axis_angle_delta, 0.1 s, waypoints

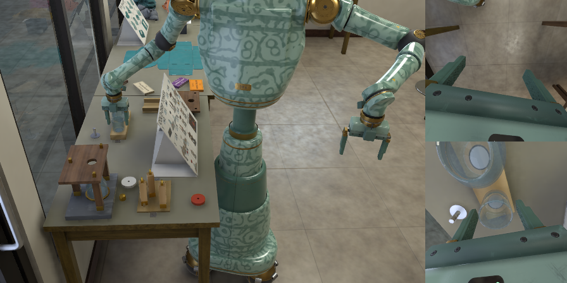R 32 -571 72, -1 0 -100, -16 99 0, 72. L 330 421 292, 0 0 -100, 0 100 0, 110. Base. Camera 1439 136 1051, -80 -15 -58, -20 98 3

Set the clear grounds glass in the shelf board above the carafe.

right position: 0.0 0.0 0.0; rotation: 0.37 -0.72 0.58 0.8; gripper: 3.2
left position: 0.0 0.0 0.0
